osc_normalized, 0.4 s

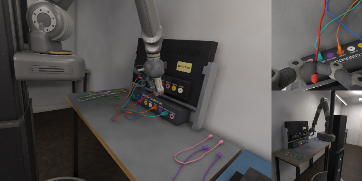R 506 -39 178, 27 9 -96, 12 98 13, 0, tips 0 -12 158, 30 95 176, 0 6 162, -30 94 177. Base. Camera 93 -637 391, 43 85 -28, 90 -42 11

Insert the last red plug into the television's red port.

[0.029, 0.347, 0.163, -0.020, -0.012, 0.388, 1.00, 0.000, 0.039, -0.032, 0.000, 0.000, 0.000, 0.000, -0.051, -0.063, 0.000, 0.000, 0.000, 0.000, 0.000, 0.000]
